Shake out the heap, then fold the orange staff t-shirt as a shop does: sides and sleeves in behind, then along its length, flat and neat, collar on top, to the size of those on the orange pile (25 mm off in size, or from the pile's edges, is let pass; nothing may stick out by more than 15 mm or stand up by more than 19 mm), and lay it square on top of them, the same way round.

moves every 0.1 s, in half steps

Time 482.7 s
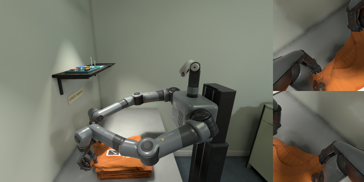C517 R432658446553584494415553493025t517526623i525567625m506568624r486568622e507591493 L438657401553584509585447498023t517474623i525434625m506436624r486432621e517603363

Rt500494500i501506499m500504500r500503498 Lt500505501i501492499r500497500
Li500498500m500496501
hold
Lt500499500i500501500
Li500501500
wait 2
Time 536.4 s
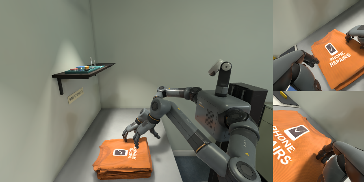C517 R493658455496600499401496487062t517508623i527586625m506586624r484586621e565590535 L519614397524597509597475500096t517513621i529395624m506393624r482393621e586597329

hold
hold
hold
R500488500t500501499i500498500m500499500r500496500
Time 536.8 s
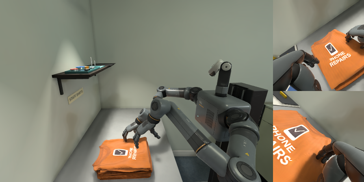C517 R493658456496600499401496487062t516508624i527586625m506586624r484586621e565590535 L519614397524597509597475500096t517513621i529395624m506393624r482393621e586597329

R500474500t501507499i500495500m500497500r500495500
R501462502501500497500t501513499i499491500m500496500e498470501
R501454502t500498500i500502500m500501500r500503500
R501450502499502494500
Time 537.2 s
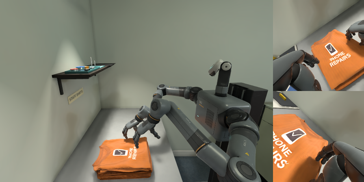C517 R493651456497600500401497487050t517516624i527580625m506584624r484582621e565585536 L519614397524597509597475500096t517513621i529395624m506393624r482393621e586597329

R502450503497504488500
R503450505498504485500i500502500
R506452506498504485500
R509452508498504485500
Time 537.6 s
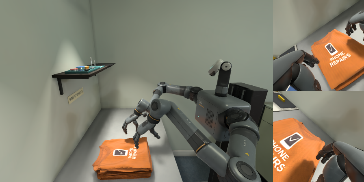C517 R494640457508600497401507490062t517508624i527586625m506586624r484586621e565579536 L519614397524597509597475500096t517513621i529395624m506393624r482393621e586597329

R512450509498502485500
R517452509498502485500
R519454510498504485500
R522454510498504485500e506472503
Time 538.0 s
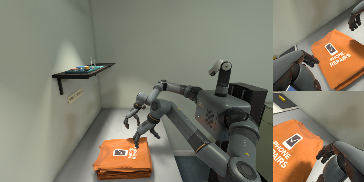C517 R498630459519598495402518492062t517508624i527586625m506586624r484586621e567574537 L519614397524597509597475500096t517513621i529395624m506393624r482393621e586597329

R522454510498504485500e506472503
R522458510499504487500e506478503
R521464513499502487500e507484505
R518472511498502489500e507486505
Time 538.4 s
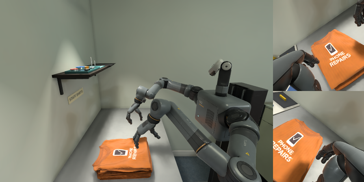C517 R503621461528596493404528494062t517508624i527586625m506586624r484586621e569569539 L519614397524597509597475500096t517513621i529395624m506393624r482393621e587597328

R511480507499502494500
R506490503500500496500
hold
hold
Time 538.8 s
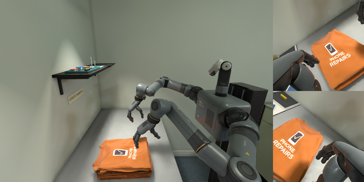C517 R505618462532595492405531495062t517508624i527586625m506586624r484586621e569568539 L519614397524597509597475500096t517513621i529395624m506393624r482393621e587597328

hold
B499500500
B491500500
B477500500
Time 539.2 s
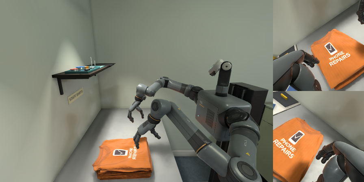C517 R506619462532594492405532495062t517508624i527586625m506586624r484586621e571568539 L520615397525596509597475500096t517513621i529395624m506393624r482393621e588597329

B462500500
B451500500
B447500500
B449500500
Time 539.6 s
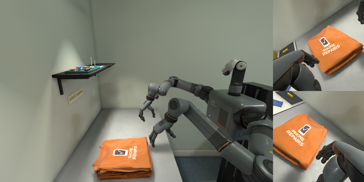C517 R529617463531595492405531495062t517508624i527586625m506586624r484586621e590568540 L544613398524597509597476500096t517513621i529395624m506393624r482393621e607597330

B456500500
B469500500
B485500500
hold
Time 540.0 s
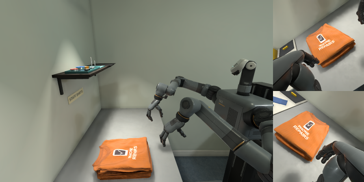C517 R540617464531595492405531495062t517508624i527586625m506586624r484586621e604568541 L555614399524597509597476500096t517513621i529395624m506393624r482393621e622597330

hold
hold
hold
hold
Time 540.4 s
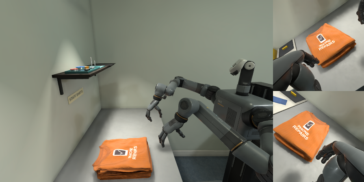C517 R539618464532595492405531495062t517508624i527586625m506586624r484586621e604568541 L554614399524597509597475500096t517513621i529395624m506393624r482393621e621597330

hold
hold
hold
hold
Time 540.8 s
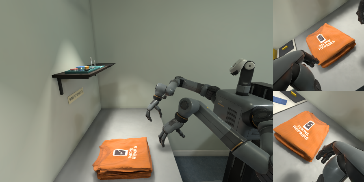C517 R539618464532594492405531495062t517508624i527586625m506586624r484586621e604568541 L553614399524597509597475500096t517513621i529395624m506393624r482393621e621597330

hold
hold
hold
hold
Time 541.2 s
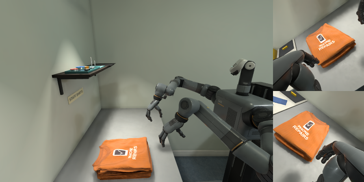C517 R539618464532595492405531495062t517508624i527586625m506586624r484586621e604568541 L554614399524597509597475500096t517513621i529395624m506393624r482393621e621597330

hold
hold
hold
hold
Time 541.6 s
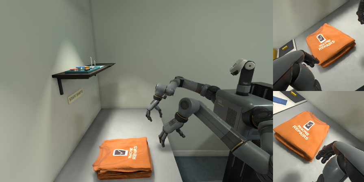C517 R539618464532595492405531495062t517508624i527586625m506586624r484586621e604568541 L554614399524597509597475500096t517513621i529395624m506393624r482393621e621597330

done
